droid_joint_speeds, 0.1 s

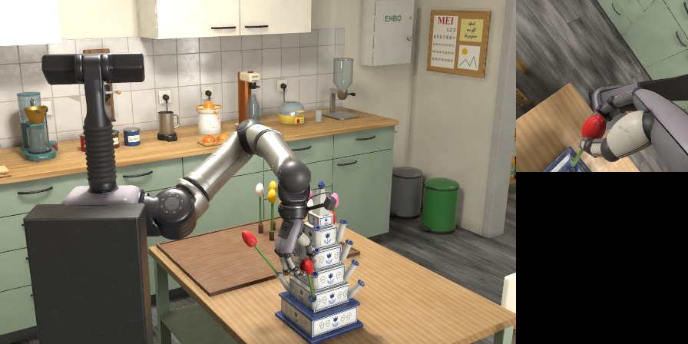R joints 132 37 -129 121 54 -76 70, -84 -461 266, 23 -48 -85, -51 68 -52, 25, tips 13 18 105, 20 55 106, 6 56 106, -8 35 49. Torso joints 823. Base. Camera -1265 -337 833, 96 -2 -28, -2 -100 -1

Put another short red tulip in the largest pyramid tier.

[-0.10, -0.10, 0.18, 0.11, 0.05, 0.07, 0.07, 0.88, 0.000, 0.000, 0.000, 0.000, 0.000, 0.000, 0.000, 0.000, 0.000, 0.000, 0.000, 0.000, 0.000, 0.000, 0.000, 0.00]
